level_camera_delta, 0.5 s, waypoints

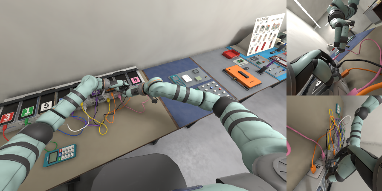R -74 480 363, -32 69 65, -92 -5 -39, 18, tips 14 18 90, 14 60 92, 5 37 63. L -93 506 399, 49 86 13, -80 50 -33, 2, tips 16 -28 90, 16 -47 91, 5 -37 53. Base. Head -9 46. Camera 1331, 2 82 58, 100 -2 0

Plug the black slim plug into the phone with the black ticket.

R494507504500500500496t500504500i500496500m500500500 L499500501500500500498t499489495i503511493m500500500 B500500500
